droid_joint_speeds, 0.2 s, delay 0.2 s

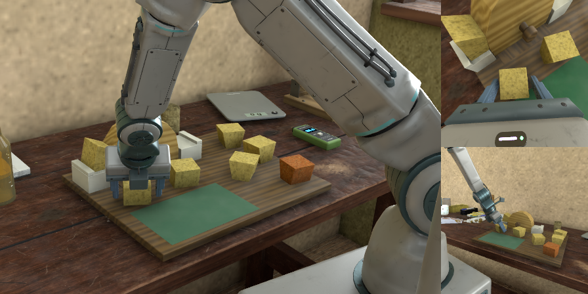R joints -55 43 -31 115 -38 9 92, 564 181 42, 49 -20 -85, -37 -93 0, 69. Torso joints 463. Camera -338 581 569, 77 -50 -40, -52 -85 5

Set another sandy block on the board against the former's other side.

[0.00, 0.01, 0.00, -0.01, 0.00, 0.00, 0.00, 0.61, 0.000]
